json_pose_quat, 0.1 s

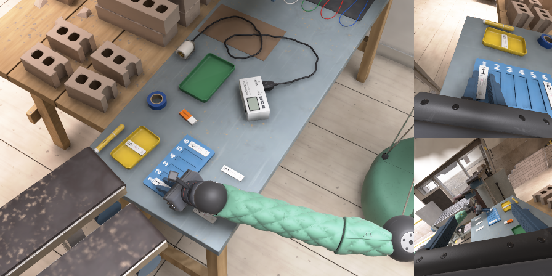R 671 -386 317, 86 51 -7, 47 -83 -30, 110. L 1093 -40 33, 45 -69 -56, -84 -54 0, 19. Camera 1200 737 1424, -17 -53 -83, -94 34 -3
{"right": {"position": [0.671, -0.386, 0.317], "rotation": [0.280, -0.727, -0.083, -0.622], "gripper": 0.110}, "left": {"position": [1.093, -0.040, 0.033], "rotation": [0.223, 0.775, -0.425, 0.410], "gripper": 0.019}}

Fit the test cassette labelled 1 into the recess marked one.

{"left": {"position": [1.093, -0.043, 0.031], "gripper": 0.000}}
